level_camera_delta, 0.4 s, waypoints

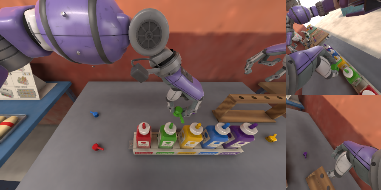R 442 201 313, 0 100 0, -49 0 87, 46, tips 15 16 124, 24 77 125, 6 77 125, -10 40 66. L 109 240 173, 0 100 1, -97 0 22, 18, tips 15 -31 124, 24 -63 125, 6 -64 125, -10 -43 56. Base. Head 0 45. Camera 489, 0 71 71, 100 0 0

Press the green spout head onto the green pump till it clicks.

R500500500500500500499t500500500i500500500r500500500 L503510493499504500485t501486496i499507498m500507497r500500501 B500500500
